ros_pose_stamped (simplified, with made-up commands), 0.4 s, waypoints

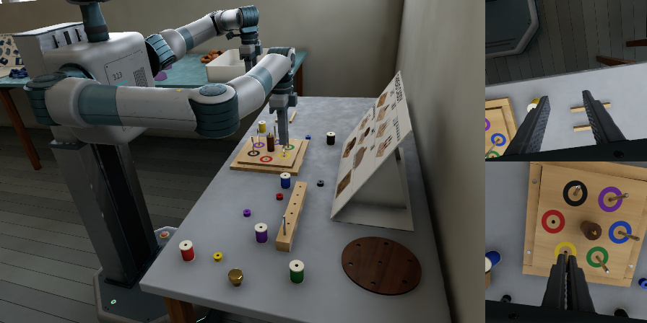R 568 121 81, 0 0 -100, 0 100 0, 4. L 375 427 162, 0 0 -100, 0 100 0, 52. Base. Camera 810 -837 583, -33 80 -50, 94 33 -10
right_pose: {position: {x: 0.5682, y: 0.1210, z: 0.0805}, orientation: {x: 0.000, y: 1.000, z: 0.000, w: 0.001}}
right_gripper: {position: 0.0040}
left_pose: {position: {x: 0.3752, y: 0.4273, z: 0.1618}, orientation: {x: 0.001, y: 1.000, z: -0.002, w: 0.001}}
left_gripper: {position: 0.0519}
base: {forward: 0.0000, left: 0.0000, turn_left: 0.000}

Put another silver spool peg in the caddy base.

right_pose: {position: {x: 0.5669, y: 0.1204, z: 0.0569}, orientation: {x: 0.000, y: 1.000, z: 0.000, w: 0.001}}
right_gripper: {position: 0.0000}
left_pose: {position: {x: 0.3752, y: 0.4272, z: 0.1617}, orientation: {x: 0.001, y: 1.000, z: -0.002, w: 0.001}}
base: {forward: 0.0001, left: 0.0001, turn_left: 0.000}
